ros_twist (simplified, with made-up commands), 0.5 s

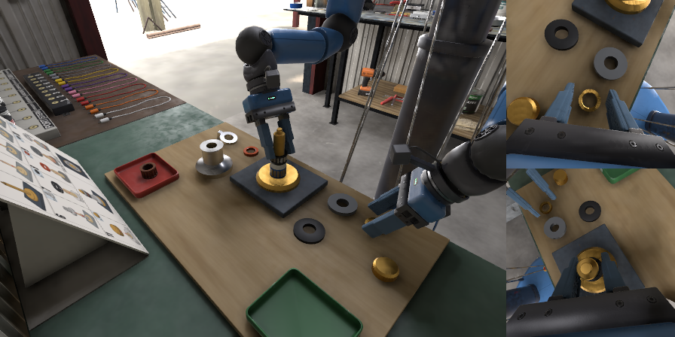R 504 -87 105, 19 54 -82, 94 -34 0, 35. L 466 125 34, 20 -54 -82, -94 -35 0, 53. Base. Camera 886 257 441, -53 -60 -60, -73 68 -3

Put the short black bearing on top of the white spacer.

right_twist: {linear: {x: -0.001, y: 0.001, z: -0.008}, angular: {x: 0.00, y: 0.00, z: 0.00}}
right_gripper: {position: 0.049}
left_twist: {linear: {x: -0.001, y: 0.001, z: -0.002}, angular: {x: 0.00, y: 0.00, z: 0.00}}
left_gripper: {position: 0.026}
cmd_vel: {linear: {x: 0.000, y: 0.000}, angular: {z: 0.000}}
